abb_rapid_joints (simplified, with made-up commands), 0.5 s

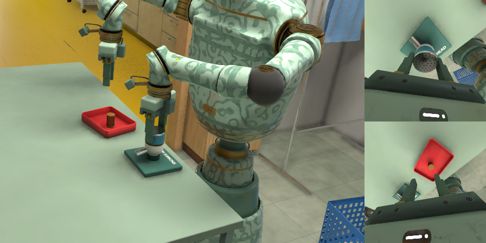R joints 115 40 -107 112 -108 95 -95, 442 -165 175, 1 0 -100, -71 -71 -1, 46. L joints 91 25 -93 104 116 -105 41, 439 70 94, 0 1 -100, -94 -33 0, 55. Torso joints 338. Camera 1251 981 722, -64 -64 -43, -74 67 11
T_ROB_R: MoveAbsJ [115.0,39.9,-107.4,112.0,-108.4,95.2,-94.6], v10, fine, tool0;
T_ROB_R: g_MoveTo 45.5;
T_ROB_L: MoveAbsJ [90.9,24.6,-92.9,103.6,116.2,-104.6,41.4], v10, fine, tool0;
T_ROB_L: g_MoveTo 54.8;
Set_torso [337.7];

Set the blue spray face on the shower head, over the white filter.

T_ROB_L: MoveAbsJ [83.2,24.2,-83.8,103.3,116.2,-115.2,-18.0], v80, fine, tool0;
T_ROB_L: g_MoveTo 44.9;
